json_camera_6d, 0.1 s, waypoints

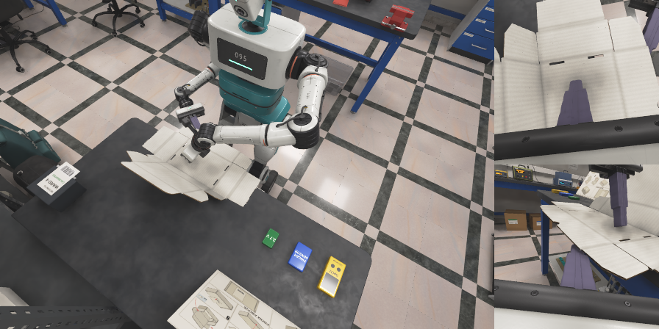R -208 -130 1085, 45 84 -28, -88 38 -29, 0. L -244 -35 976, -46 24 86, 53 -70 48, 0. Base. Camera 847, 6 -52 -85
{"right": {"position": [-0.208, -0.130, 1.085], "rotation": [0.142, -0.381, -0.913, -0.879, 0.375, -0.294], "gripper": 0.000}, "left": {"position": [-0.244, -0.035, 0.976], "rotation": [-0.713, -0.674, -0.194, 0.533, -0.700, 0.476], "gripper": 0.000}, "base": [0.000, 0.000, 0.000]}

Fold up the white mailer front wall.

{"right": {"position": [-0.195, -0.125, 1.078], "rotation": [0.136, -0.375, -0.917, -0.884, 0.373, -0.284], "gripper": 0.000}, "left": {"position": [-0.245, -0.029, 0.988], "rotation": [-0.716, -0.672, -0.191, 0.535, -0.703, 0.469], "gripper": 0.000}, "base": [0.000, 0.000, 0.000]}
